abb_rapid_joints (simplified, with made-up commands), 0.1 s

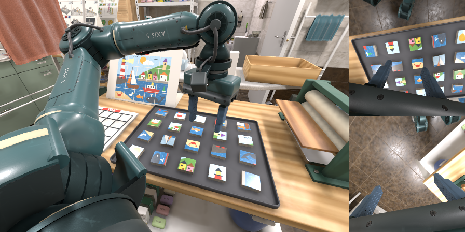R joints -13 131 37 94 -48 103 -153, 380 -338 1098, 0 0 -100, 0 100 0, 110. L joints 130 61 -103 121 -62 98 -110, 344 240 979, 1 0 -100, -16 99 -1, 62. Torso joints 250. Base. Head 49 34. Camera 88 67 1197, 55 62 -56, 75 -66 0
T_ROB_R: MoveAbsJ [-13.3,130.9,36.9,93.6,-48.0,102.5,-153.1], v10, fine, tool0;
T_ROB_R: g_MoveTo 110.0;
T_ROB_L: MoveAbsJ [130.2,60.5,-103.0,121.2,-62.2,98.5,-110.2], v10, fine, tool0;
T_ROB_L: g_MoveTo 62.0;
Set_torso [249.7];
Set_base [0.0,0.0,0.0];
Set_head [48.6,33.9];

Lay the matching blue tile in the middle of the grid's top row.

T_ROB_R: MoveAbsJ [-13.2,130.9,36.9,93.7,-48.0,102.5,-153.1], v10, fine, tool0;
T_ROB_L: MoveAbsJ [129.6,73.1,-104.4,128.5,-66.5,101.3,-109.5], v600, fine, tool0;
